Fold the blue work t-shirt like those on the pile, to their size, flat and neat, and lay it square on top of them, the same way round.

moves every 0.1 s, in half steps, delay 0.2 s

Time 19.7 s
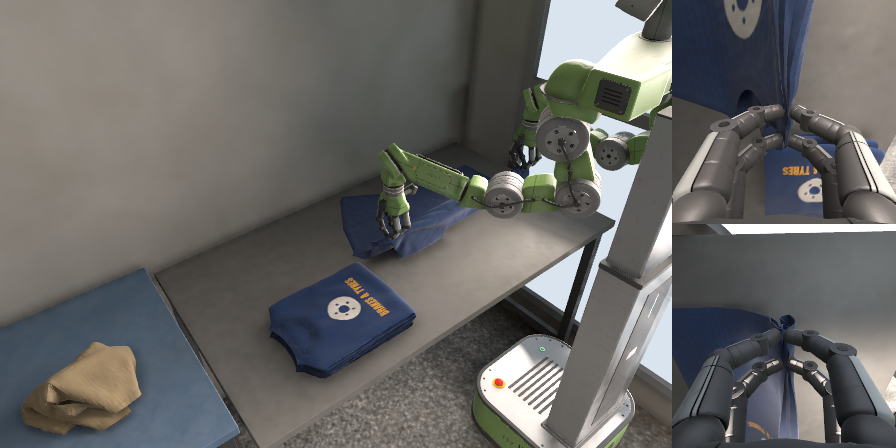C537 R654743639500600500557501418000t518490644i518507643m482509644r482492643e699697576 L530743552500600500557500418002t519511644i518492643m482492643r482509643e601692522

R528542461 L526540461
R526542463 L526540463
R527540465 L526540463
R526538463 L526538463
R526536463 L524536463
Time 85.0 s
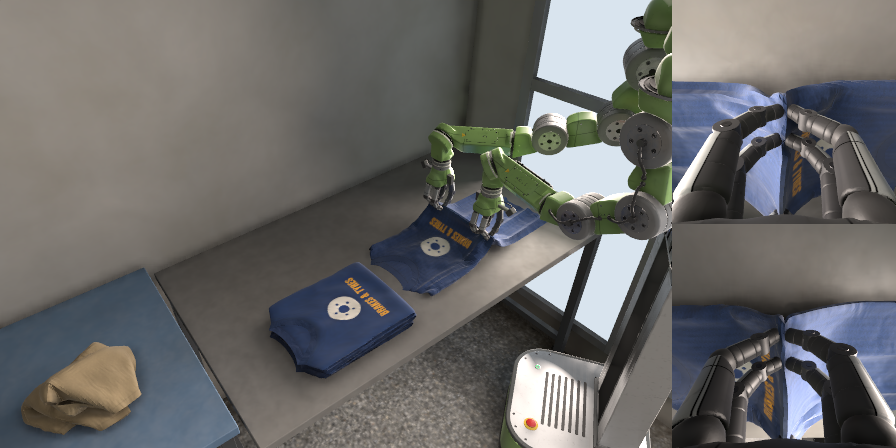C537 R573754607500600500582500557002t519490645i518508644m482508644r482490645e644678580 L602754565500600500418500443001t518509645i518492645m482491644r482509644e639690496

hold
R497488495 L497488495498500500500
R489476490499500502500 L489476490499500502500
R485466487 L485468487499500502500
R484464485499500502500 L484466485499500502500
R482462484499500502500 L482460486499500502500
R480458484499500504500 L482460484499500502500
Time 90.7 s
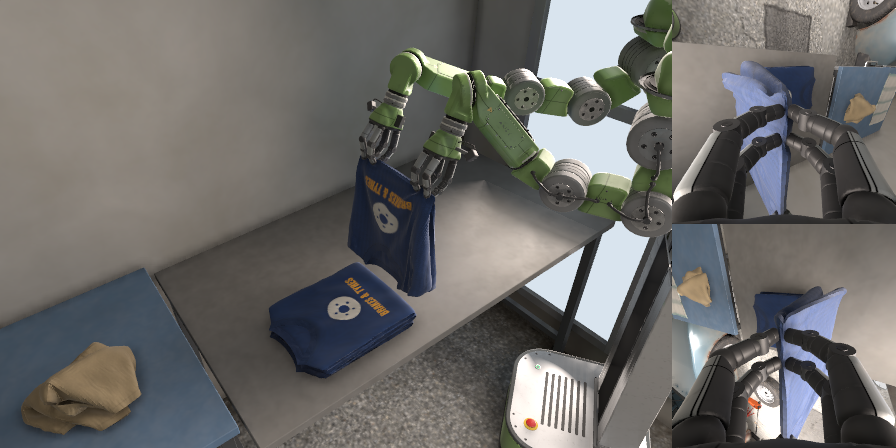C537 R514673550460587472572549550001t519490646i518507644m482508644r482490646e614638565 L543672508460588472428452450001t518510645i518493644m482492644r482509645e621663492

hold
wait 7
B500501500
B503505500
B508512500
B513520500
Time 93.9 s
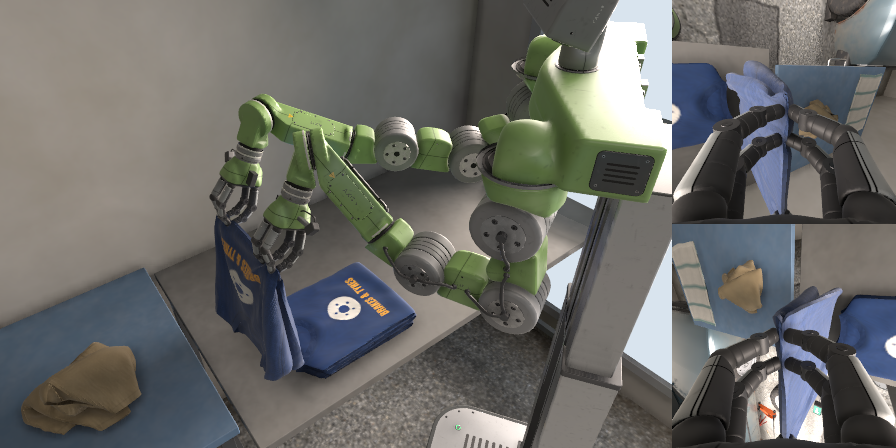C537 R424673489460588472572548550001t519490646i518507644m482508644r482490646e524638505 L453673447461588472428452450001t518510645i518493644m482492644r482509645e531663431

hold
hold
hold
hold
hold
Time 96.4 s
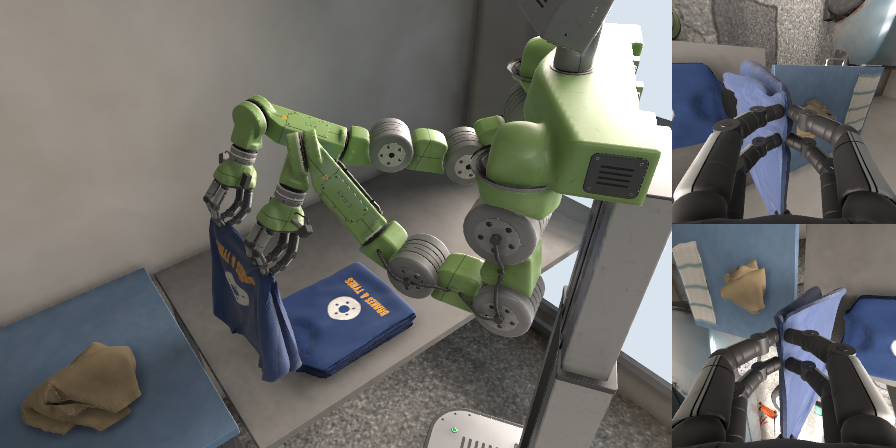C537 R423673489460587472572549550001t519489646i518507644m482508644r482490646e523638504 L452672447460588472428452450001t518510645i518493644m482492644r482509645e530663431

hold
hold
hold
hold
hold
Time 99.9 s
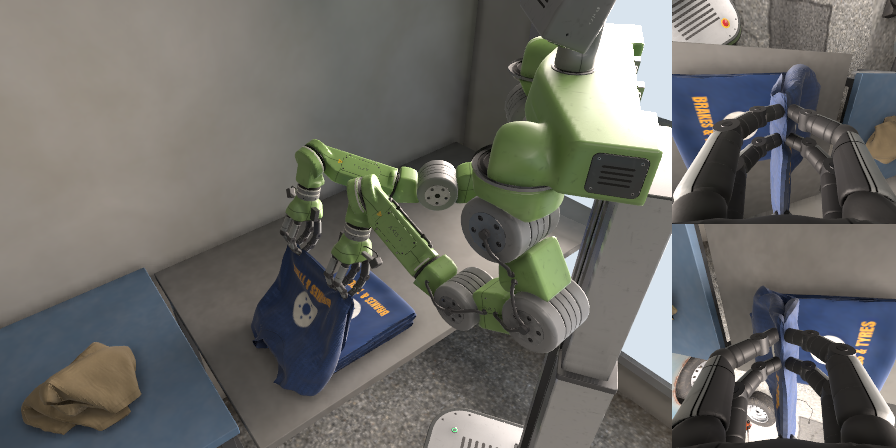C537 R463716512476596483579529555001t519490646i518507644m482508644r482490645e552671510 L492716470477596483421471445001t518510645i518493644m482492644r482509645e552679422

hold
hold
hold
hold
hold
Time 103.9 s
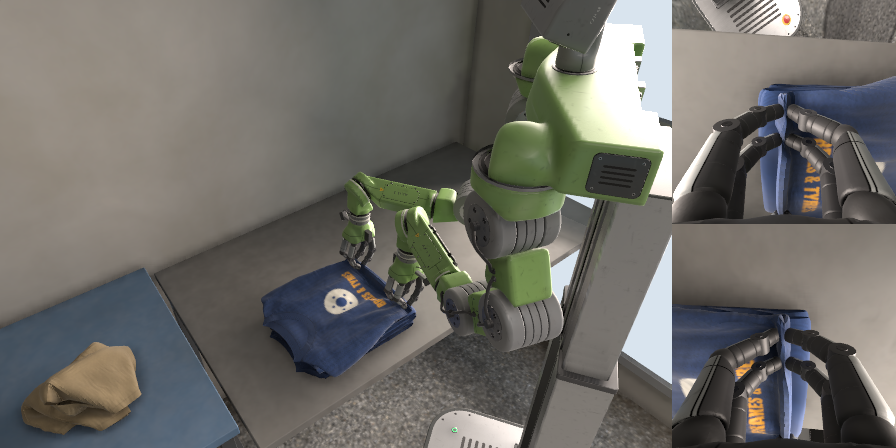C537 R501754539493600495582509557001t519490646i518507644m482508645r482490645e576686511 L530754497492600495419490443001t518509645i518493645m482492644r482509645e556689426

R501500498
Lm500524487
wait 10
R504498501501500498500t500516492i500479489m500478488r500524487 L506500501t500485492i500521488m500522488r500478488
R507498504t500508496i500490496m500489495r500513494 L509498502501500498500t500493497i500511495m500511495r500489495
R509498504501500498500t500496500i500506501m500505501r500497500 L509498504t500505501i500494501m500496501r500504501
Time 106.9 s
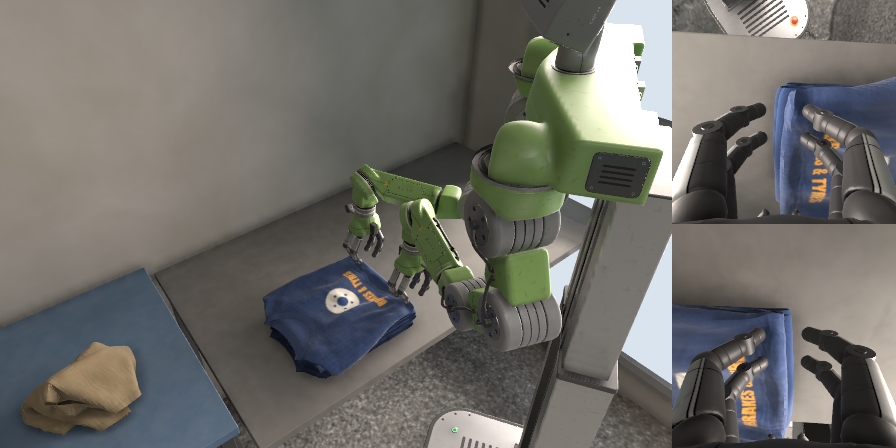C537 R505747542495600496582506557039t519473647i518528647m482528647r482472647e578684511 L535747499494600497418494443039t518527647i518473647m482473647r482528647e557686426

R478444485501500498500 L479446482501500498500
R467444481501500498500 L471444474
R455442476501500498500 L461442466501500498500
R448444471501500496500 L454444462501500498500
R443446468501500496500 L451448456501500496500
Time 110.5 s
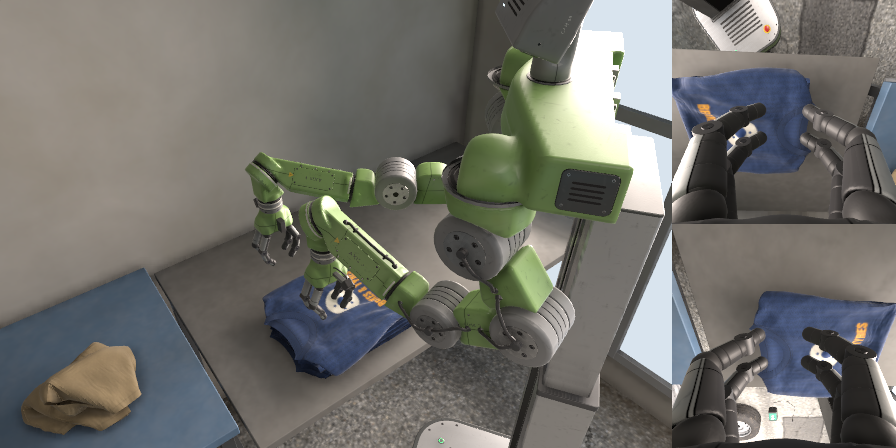C537 R443716503501600501582499557039t519473647i518528647m482528647r482472647e521661496 L477717455500600500418500443039t518527647i518473647m482472647r482528647e534676407

hold
hold
hold
hold
hold
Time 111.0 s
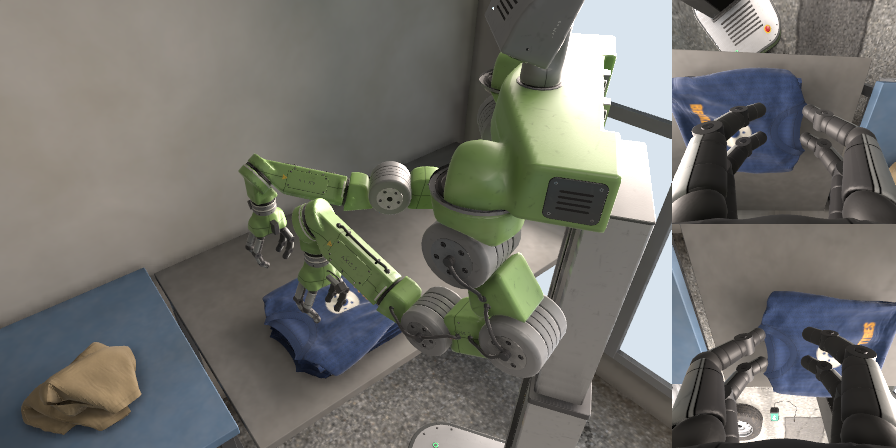C537 R446715505499600500582501557039t519473647i518528647m482528647r482472647e520661495 L479715457499600499418498443039t518527647i518473647m482472647r482528647e533675406

hold
hold
hold
hold
R509502504500492500500t500503500i500497500m500497500r500503500 L504500501t500496500i500503500m500503500r500497500
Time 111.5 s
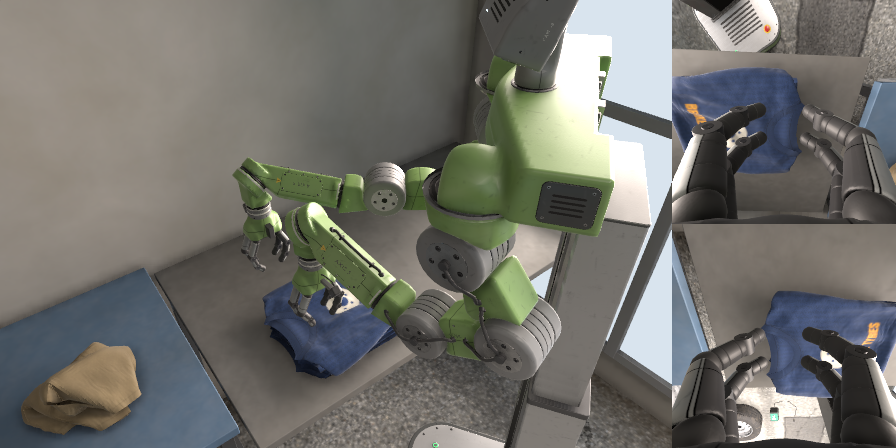C537 R442716503500600501582500557039t519473647i518528647m482528647r482472647e520661495 L476716454500600500418500443039t518527647i518473647m482472647r482528647e533675406

R503508503500484500500t500505500i500495500m500495500r500505500 L492506494500502500500t500494500i500505500m500505500r500495500
R500512502500480500500t500505500i500495500m500495500r500505500 L487508489i500505500m500505500r500495500
R500514502500478500500t500503499i500495499m500495499r500504499 L487508489500502500500t500494498i500508498m500508498r500492498
R504514501500474500500t500509497i500487496m500487496r500513496 L489508488500504500500t500500499i500502500m500502500r500498500
R507514503500470500500t500501500i500499500m500499500r500501500 L491508488
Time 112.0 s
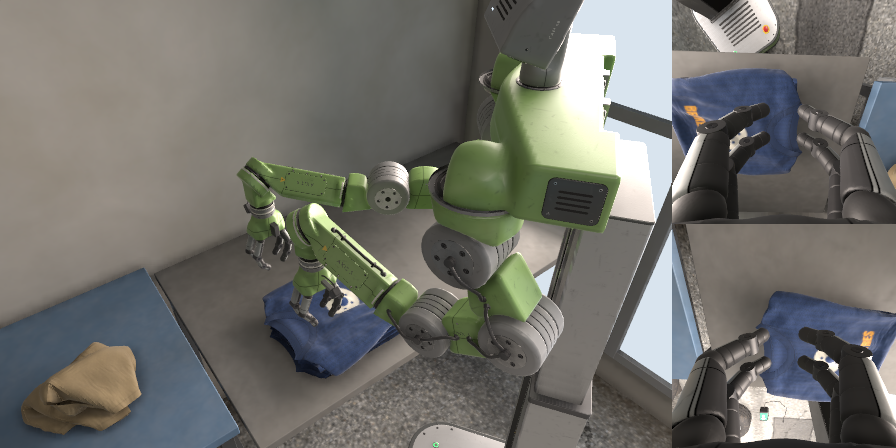C537 R443718504500600500574500567029t519478646i518523646m482522647r482477646e520661495 L475717453500600500417500444026t518521647i518478646m482478646r482522646e532677406

R509516504500468502500t500498501m500503501 L491508488500504500500
R509520504500468500500 L489510488i500499500
R507520504500466500500 L487510487500504502500
R505522503500464500500 L484510485500504502500
R505524503500464502500 L484512483500504500500
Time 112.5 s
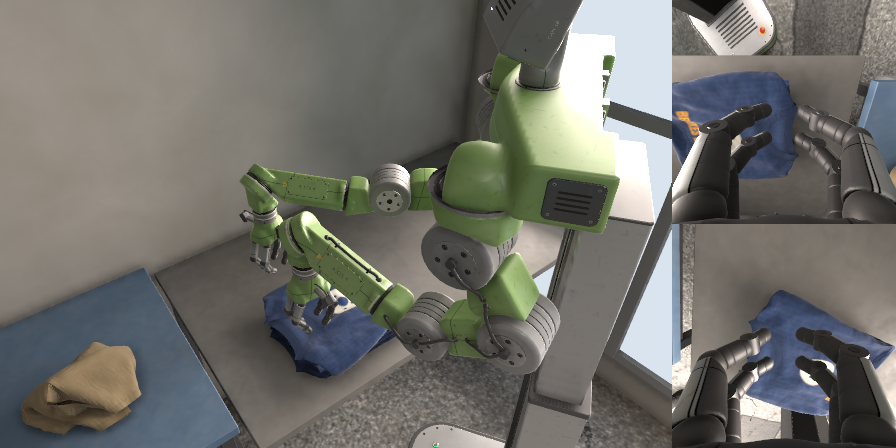C537 R445723505500600500552500585026t519479646i518521646m482521646r482479646e521663496 L471720450500600500416500446028t518522646i518479647m482478647r482521647e531679406

R504526501500464500500 L484512483500504500500
R504526501500462500500 L486512483500504500500
R505524503500462500500 L486512483500504500500
R507528503500462500500 L486514485498504500500
R507528503500462502500 L484512485499504502500
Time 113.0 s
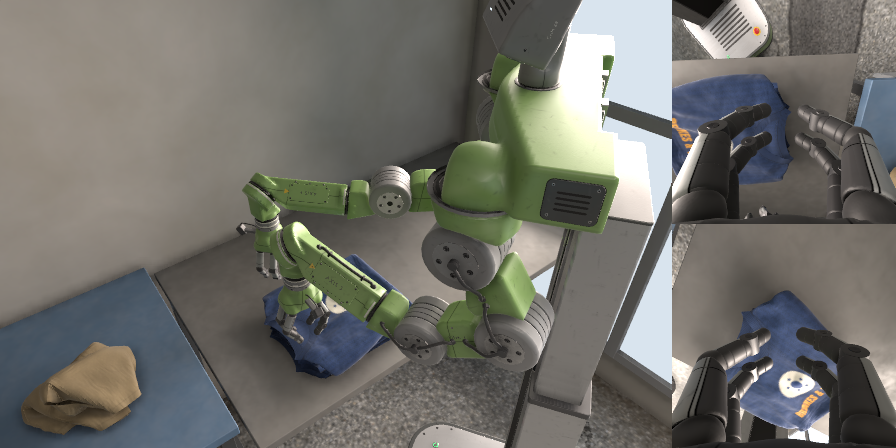C537 R445730506500600500521500598027t519478646i518521646m482522646r482479646e522665496 L467723446500600500414500450028t518522646i518478646m482478647r482521647e530681406

R505528503500462502500 L484512483500504502500
R504526501500462500500 L484512483500504500500
R504526501500464500500 L484510485500504500500
R504526501500464500500 L486512485500504500500
R504528501500466500500 L486510485500504502500
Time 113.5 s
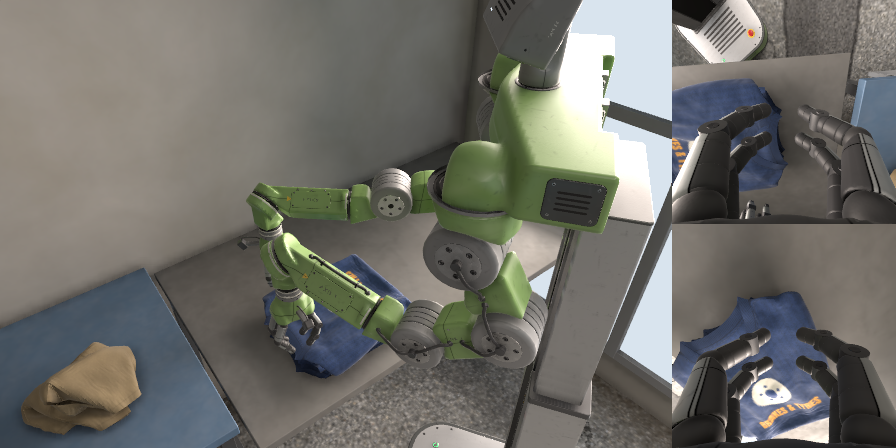C537 R446737506500600500487500599027t519478646i518521646m482522646r482479646e522667496 L462727442500600500412500453028t518522646i518478646m482478647r482521647e528683406

R502526501500466502500 L489510486500504502500
R504526501500468502500 L489510488500504500500
R504524501500470500500 L489510488500504500500
R504524501500474500500 L489508488
R504522499500476500500 L491508490498502500500
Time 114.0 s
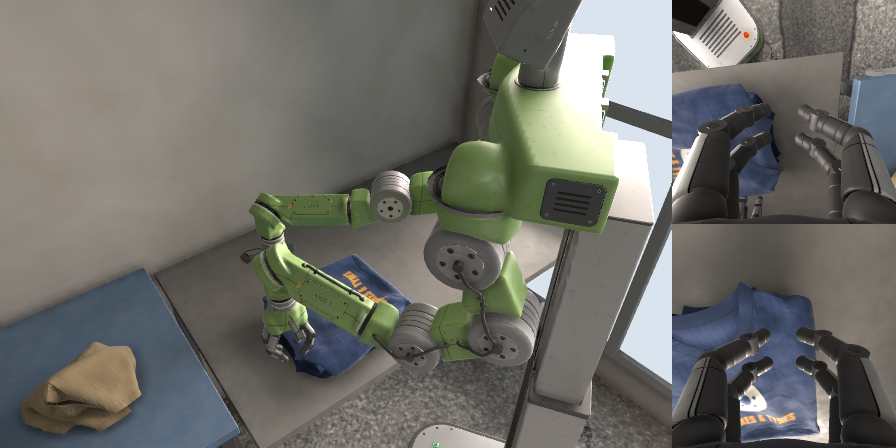C537 R446744507500600500458500591027t519478646i518521646m482522646r482479646e522668496 L458730438500600500410500456028t518522646i518478646m482478647r482521647e526685406

R502518500500478500500 L492506492498502500500
R502516500500482502500 L494504491500502502500
R502508500499490502500 L497502495
R504502499500496500500
hold
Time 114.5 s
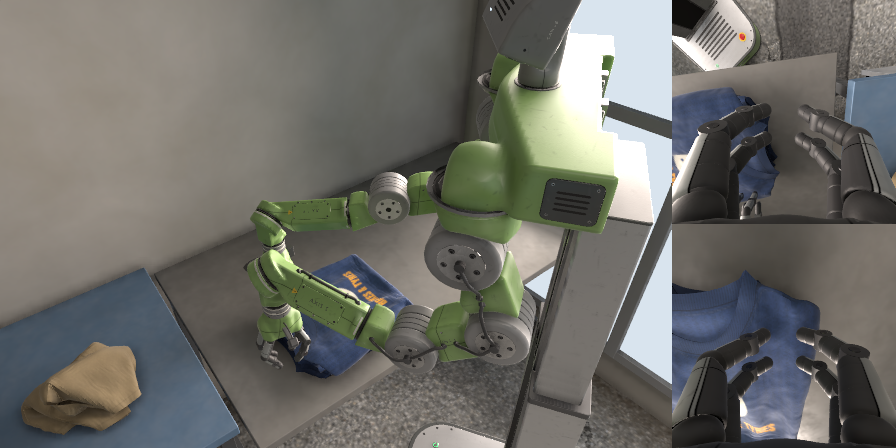C537 R446750506500600500443500582027t519478646i518521646m482522646r482479646e521669497 L456732436500600500409500458028t518522646i518478646m482478647r482521647e525686405

R504500501500500500500
R502502501
R500512498
R497520497
R497524497
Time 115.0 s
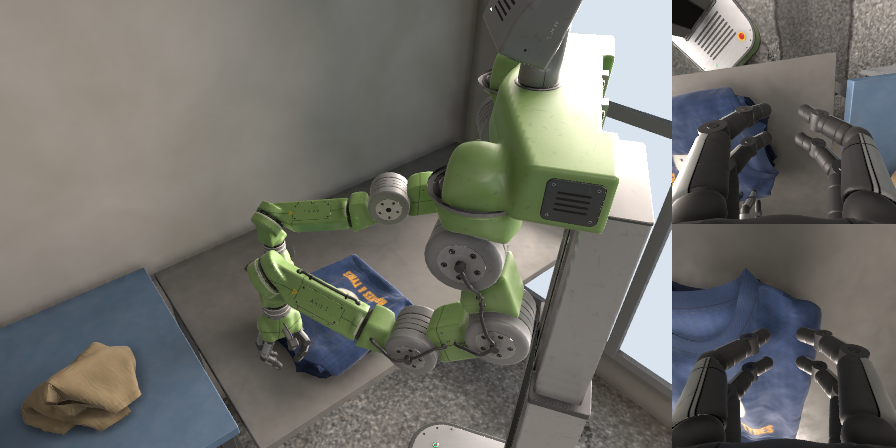C537 R446751507500600500443500582027t519478646i518521646m482522646r482479646e521669497 L456732436499600500409499458028t518522646i518478646m482478647r482521647e525686405

R500520498
R502516500
R502512501
R502508501
R502504500
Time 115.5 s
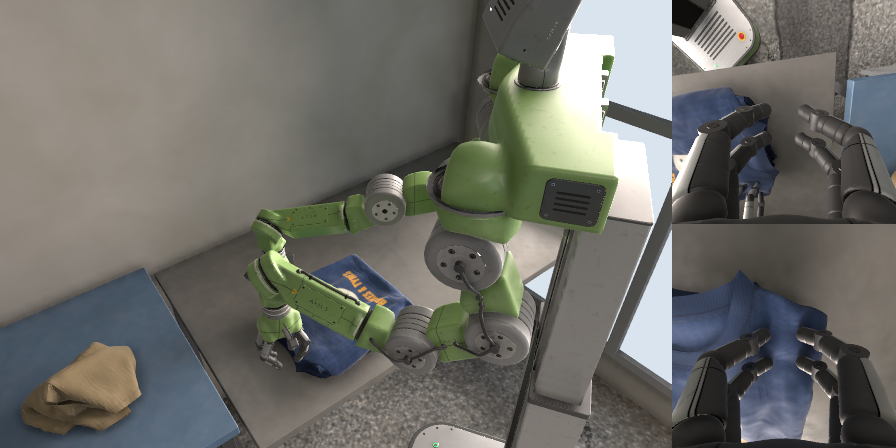C537 R445756506500600500443500582027t519478646i518521646m482522646r482479646e519670497 L456732436499600500409499458028t518522646i518478646m482478647r482521647e525686405

R504504499
hold
Rr500499501
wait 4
R504502499t500505499i500493498m500493498r500508498
Rt500511497i500485495m500485495r500515495
R505502497t500514495i500480493m500480493r500520493
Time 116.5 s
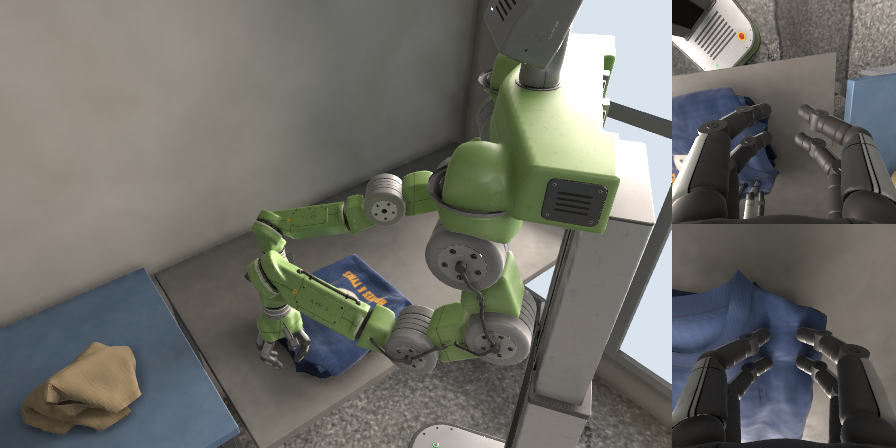C537 R445756506500600500443500582025t519479646i518520646m482520646r482479646e519670497 L456732436499600500409499458028t518522646i518478646m482478647r482521647e525686405

Rt500511496i500484494m500484494r500516494
Rt500508498i500490497m500489497r500511497
Rm500490497r500510497
Rt500507498i500492497m500489496r500511496
R504500499t500508497i500490496m500488495r500512495
hold
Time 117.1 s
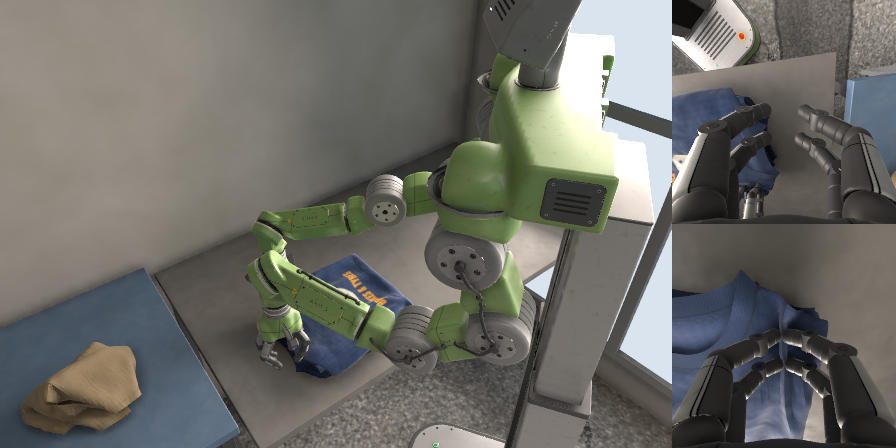C537 R446756506500600500443500582000t519491644i518506643m482508643r482492644e519671496 L456732436499600500409499458028t518522646i518478646m482478647r482521647e525686405

R503500497t500509497i500489496m500487495r500513495
R505500497
Ri500488495m500486494r500514494
Rt500510496m500485494r500515494
Ri500487494
R503500497r500515493
R505500497t500511495i500486494m500484493
hold
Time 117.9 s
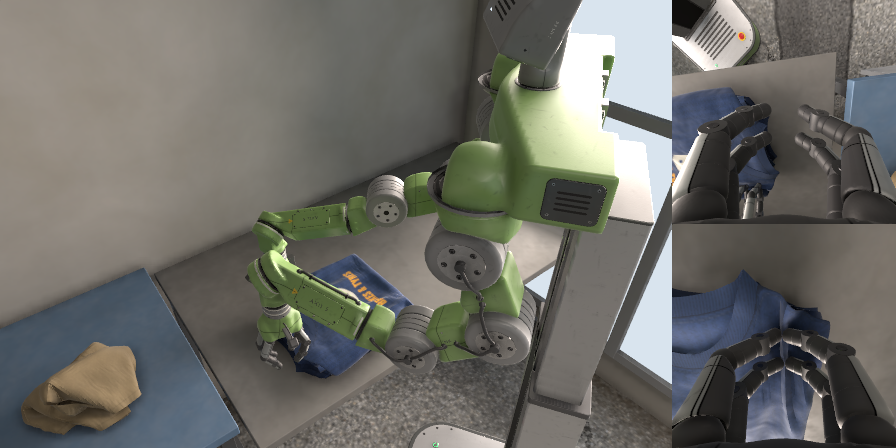C537 R446756505500600500443500582000t519491645i518506644m482509645r482492645e520671496 L456732436499600500409499458028t518522646i518478646m482478647r482521647e525686405

hold
Rr500516493
hold
hold
hold
Rm500483492
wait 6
R506494499
R507488496
R507482494
R509480494
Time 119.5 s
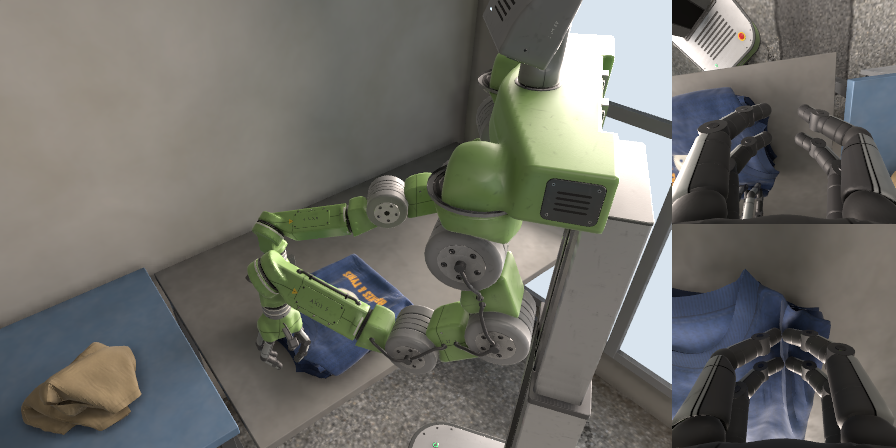C537 R446756505500600500443500582000t518491645i518506644m482509645r482492645e521671496 L456732436499600500409499458028t518522646i518478646m482478647r482521647e525686405

R510476491r500516492
R512478489
R512480489
R514482489
R513486487
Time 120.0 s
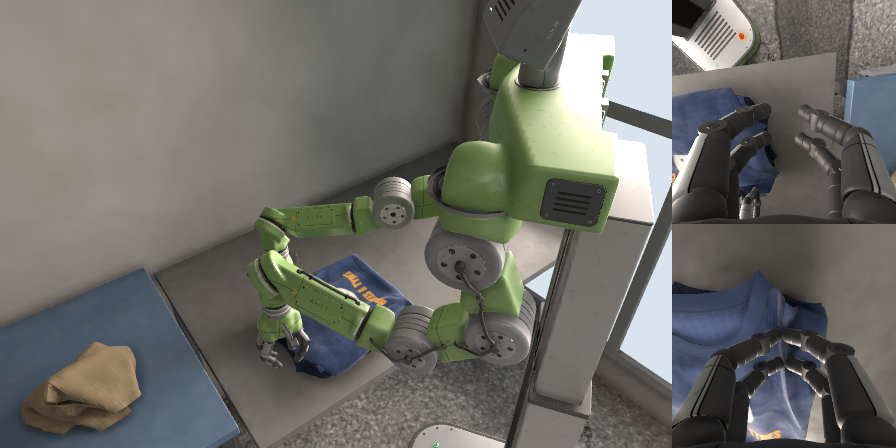C537 R448751502499600500443500582000t518491645i518506644m482509645r482492645e524672494 L456732436499600500409499458028t518522646i518478646m482478647r482521647e525686405

R511490487
R508494492
hold
hold
hold
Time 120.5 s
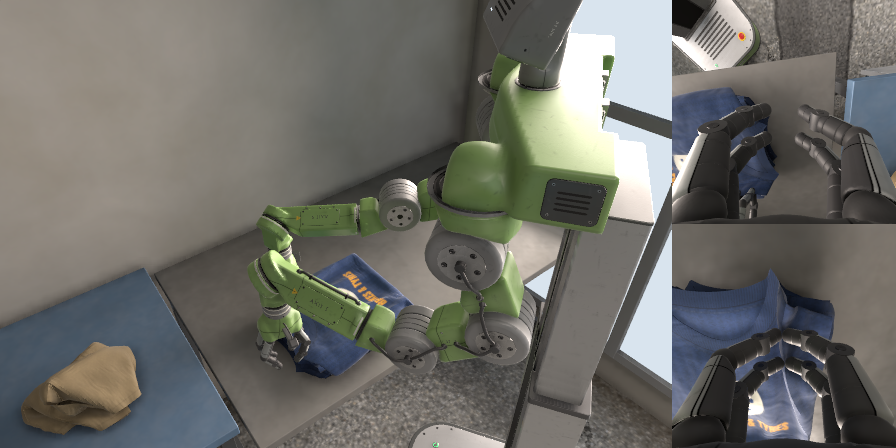C537 R451748500500600500443500582000t518491645i518506644m482509645r482492645e527672493 L456732436499600500409499458028t518522646i518478646m482478647r482521647e525686405

hold
R502498500
R501498498
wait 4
R505494497
R509490494
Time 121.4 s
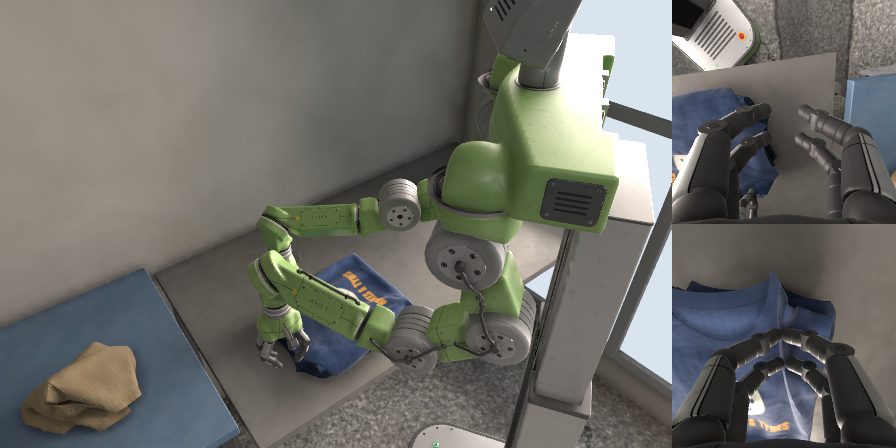C537 R450748500500600500443500582000t518491645i518506644m482509645r482492645e527672493 L456732436499600500409499458028t518522646i518478646m482478647r482521647e525686405

R512486489500502500500
R515484486500504500500
R517484486
R519486485500502500500
R519484483500504500500
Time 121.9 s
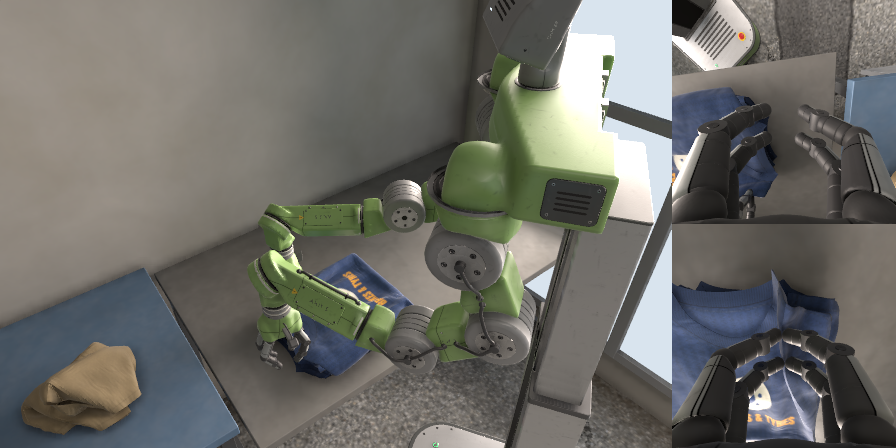C537 R453745497499600500444500583000t518491645i518506644m482509645r482492645e530672492 L456732436499600500409499458028t518522646i518478646m482478647r482521647e525686405

R519484483
R521486483500504500500
R521488483
R521490485500504498500
R517488486
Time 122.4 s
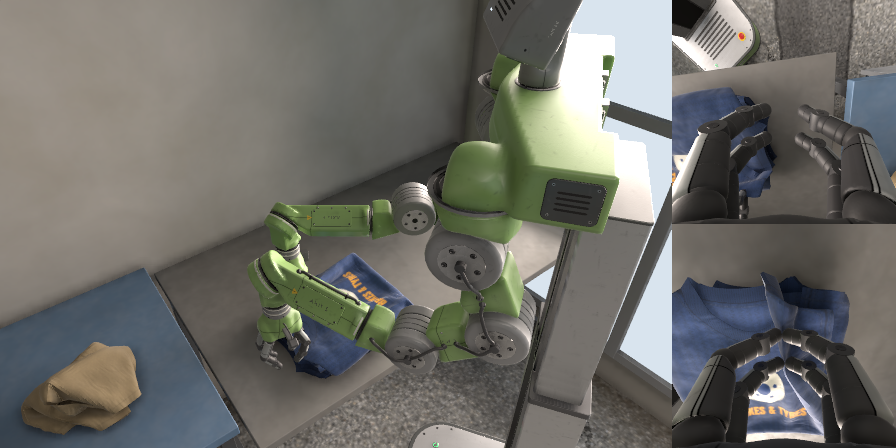C537 R458742493499600500447499585000t518491645i518506644m482509645r482492645e535673490 L456732436499600500409500458028t518522646i518478646m482478647r482521647e525686405

R516490488
R514494490500502500500
R509496494
hold
R502498500
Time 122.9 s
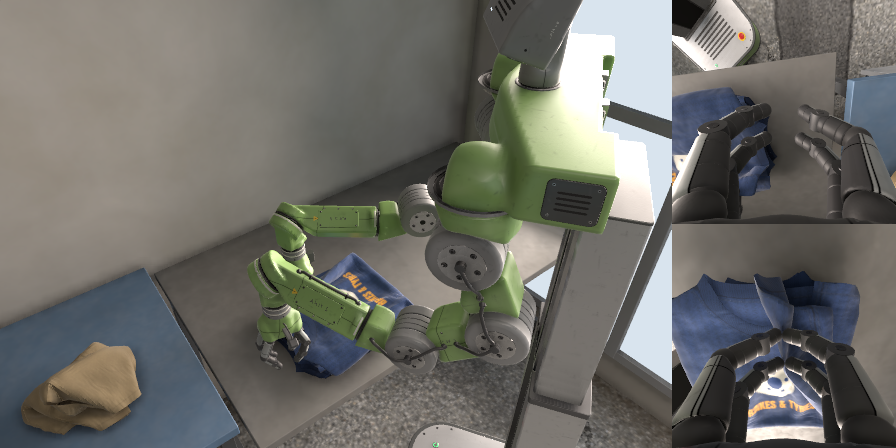C537 R461740490500600500449500586000t518491645i518506644m482509645r482492645e538674489 L456732436499600500409499458028t518522646i518478646m482478647r482521647e525686405

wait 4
R497502505
R492504510500498500500
R489506515
R487508515
R485510516500498502500
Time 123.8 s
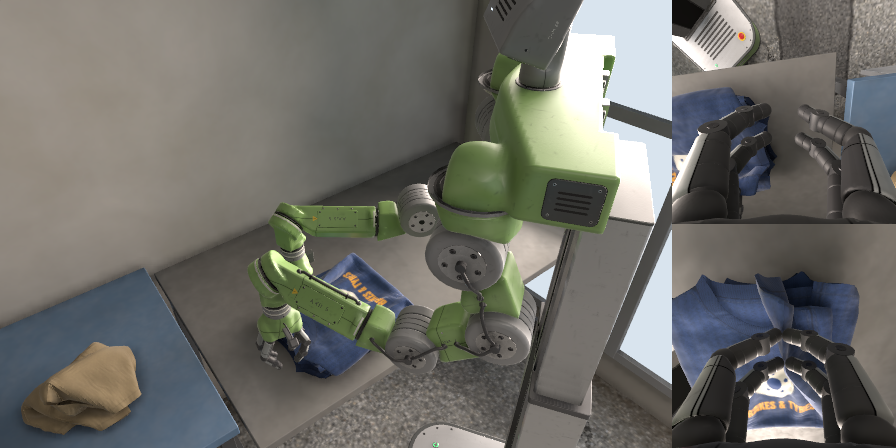C537 R460741491500600500448500585000t518491645i518506644m482509645r482492645e536673490 L456732436499600500409499458028t518522646i518478646m482478647r482521647e525686405

R486510518500496502500
R484512520
R482512521500498500500
R482514521500496500500
R482514521
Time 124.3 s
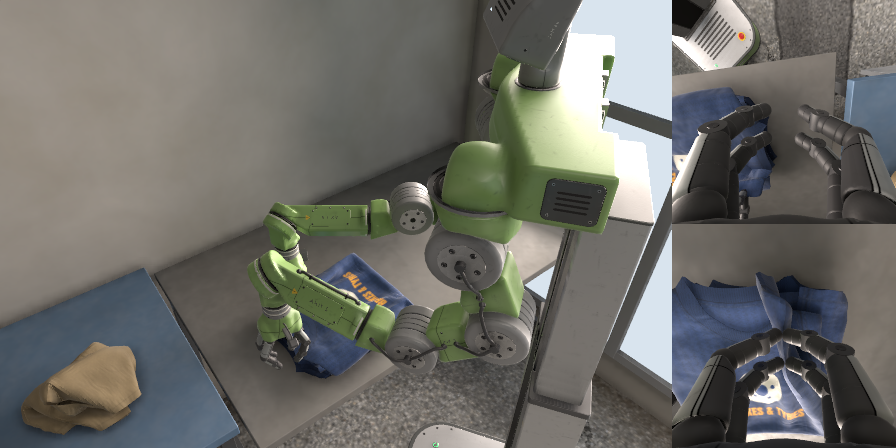C537 R455744496500600500446500584000t518491645i518506644m482509645r482492645e531673492 L456732436499600500409499458028t518522646i518478646m482478647r482521647e525686405

R484516520500496502500
R484516520
R484516520500496500500
R486512518
R487510515
